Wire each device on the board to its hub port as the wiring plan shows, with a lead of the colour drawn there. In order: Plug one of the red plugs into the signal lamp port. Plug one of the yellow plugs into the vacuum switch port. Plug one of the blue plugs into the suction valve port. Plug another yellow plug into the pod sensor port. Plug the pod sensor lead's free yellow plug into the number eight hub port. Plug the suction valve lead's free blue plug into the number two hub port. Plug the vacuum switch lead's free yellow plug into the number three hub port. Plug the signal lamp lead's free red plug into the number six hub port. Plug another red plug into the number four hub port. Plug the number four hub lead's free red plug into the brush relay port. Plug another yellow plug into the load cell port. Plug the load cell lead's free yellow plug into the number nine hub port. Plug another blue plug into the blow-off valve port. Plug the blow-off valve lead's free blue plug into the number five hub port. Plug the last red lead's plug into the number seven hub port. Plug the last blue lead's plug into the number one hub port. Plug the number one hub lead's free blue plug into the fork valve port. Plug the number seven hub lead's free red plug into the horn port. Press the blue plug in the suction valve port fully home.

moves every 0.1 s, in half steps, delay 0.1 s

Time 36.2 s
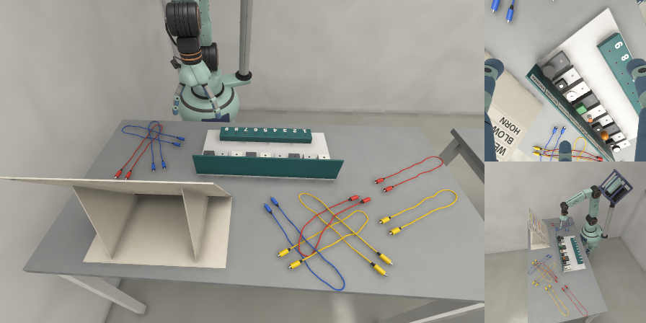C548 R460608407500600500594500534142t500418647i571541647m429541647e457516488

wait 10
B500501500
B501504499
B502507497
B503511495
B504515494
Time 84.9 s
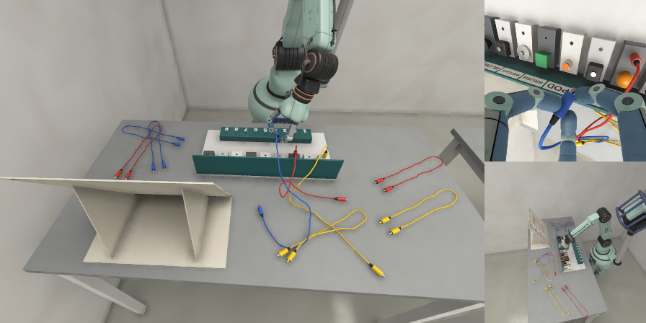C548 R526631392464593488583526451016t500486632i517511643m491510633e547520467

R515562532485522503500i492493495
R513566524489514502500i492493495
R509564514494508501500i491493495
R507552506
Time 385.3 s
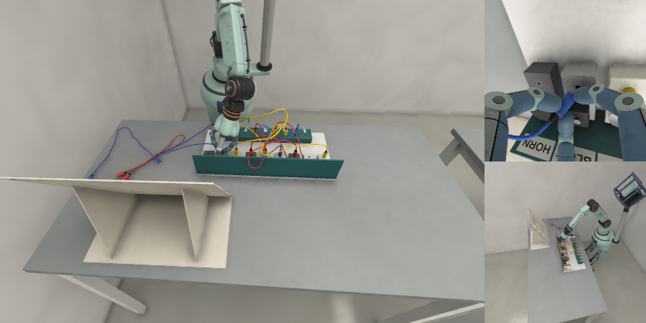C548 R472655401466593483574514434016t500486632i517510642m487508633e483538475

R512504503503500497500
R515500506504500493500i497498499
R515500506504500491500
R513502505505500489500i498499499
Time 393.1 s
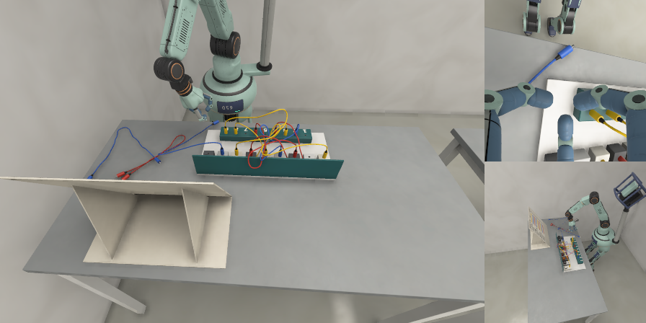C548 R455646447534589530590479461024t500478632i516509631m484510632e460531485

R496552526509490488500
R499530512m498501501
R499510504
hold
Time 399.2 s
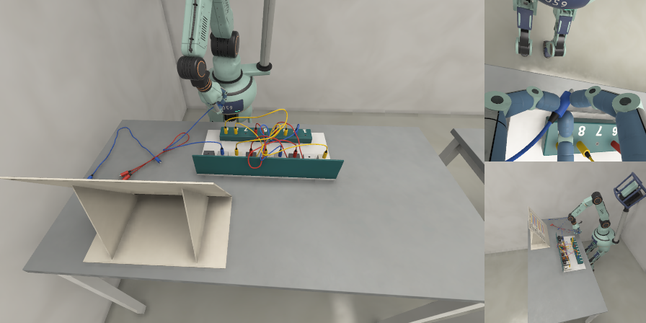C548 R472641456523587543593493465013t500485633i512508640m488507632e469527490

R570462463495490548500
R572470465485492548500i503501502
R574478464477492546500i505501502
R576484462466492541500i506502502
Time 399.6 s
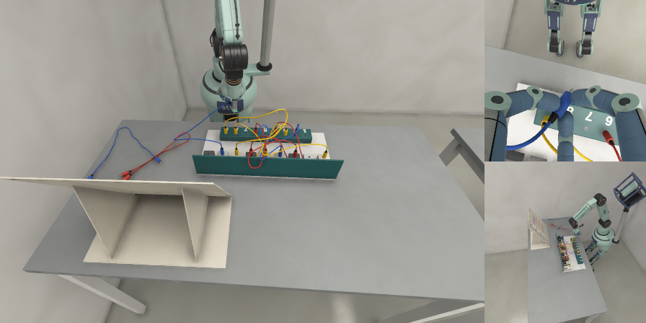C548 R486633448486591538592526470014t500485633i514508642m488507632e480525493

R576492464459492534500
R576498464451492524500i500500499
R574508466447492515500i497499499
R571520467447492506500
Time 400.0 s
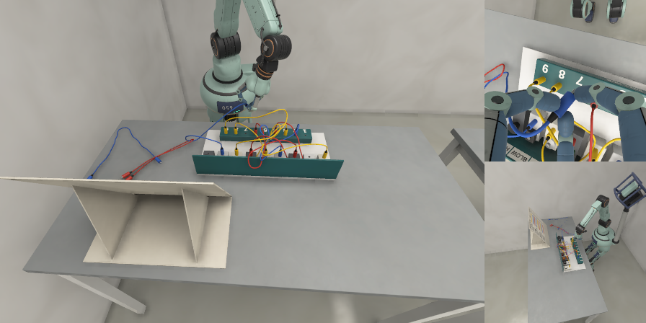C548 R503632438462593502586536464017t500485632i518510642m488507632e490524497

R569532467449492498500
R558550470463494493500i496498498
R547564476477496493500i494497497
R528566484i492496496
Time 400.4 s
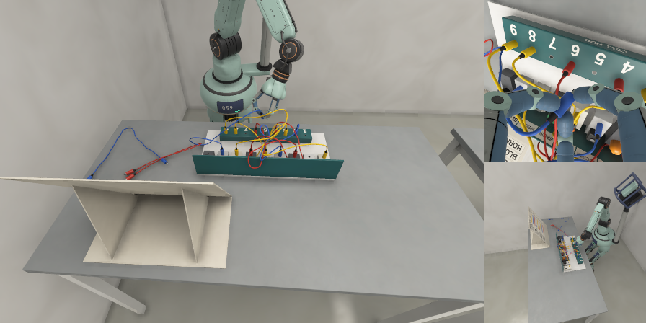C548 R515640432464590476588525460016t500485632i517510642m488507632e495526497

R514558493i491496496
R502534499i492497497
Ri495498499
hold
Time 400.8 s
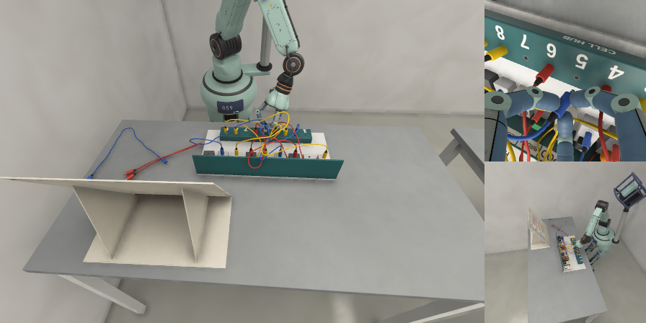C548 R519649430465590473589523459013t500485633i512508640m487507632e500531491

hold
R496516501496500499500
R491530502492500498500
R494528501
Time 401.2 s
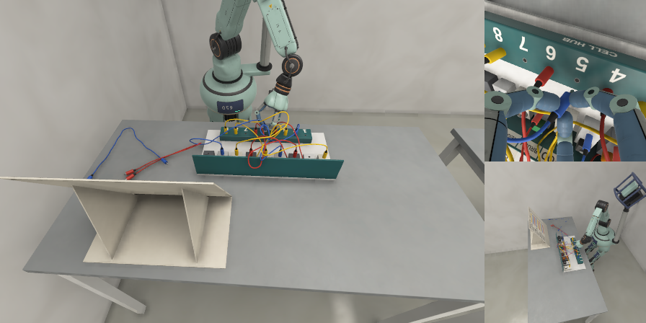C548 R518652430465589472589521459013t500485633i511508641m487507633e500531490

R496518501
R500512500
R502510500
R505506503503500497500
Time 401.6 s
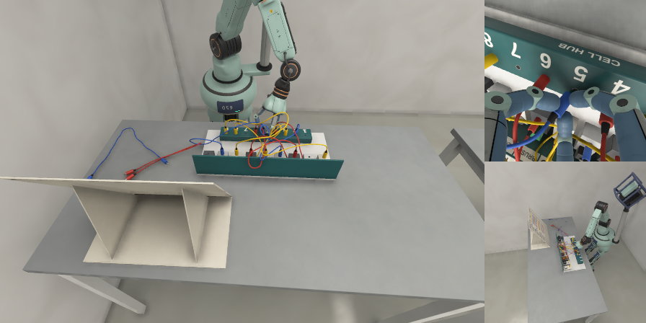C548 R517655430466589470589520459013t500485633i511508641m487507632e502532489

R508504508506502491500
R509502506511500486500i507502502
R507500504514500483500i508501502
R503500503515500481500i508502502
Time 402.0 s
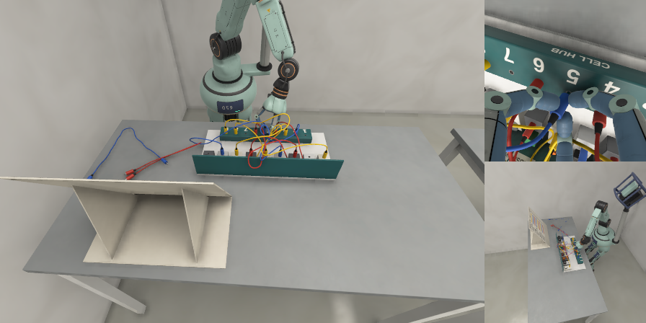C548 R519656431474594477590515460015t500484633i514508641m487507632e499531489

R501500502514500483500i502501500
R500500500509500488500i499501500
hold
hold
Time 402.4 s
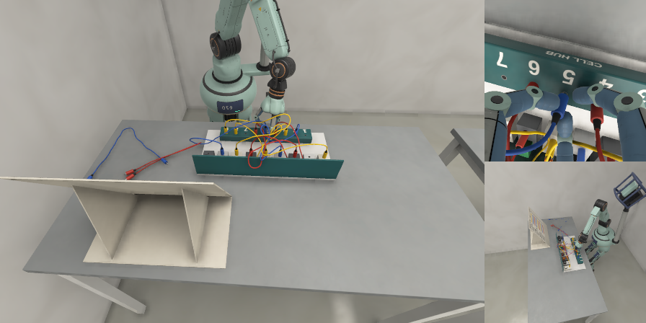C548 R519656432482597483591510460016t500484633i516509642m487507632e497530489

hold
hold
R500504500
R500506500
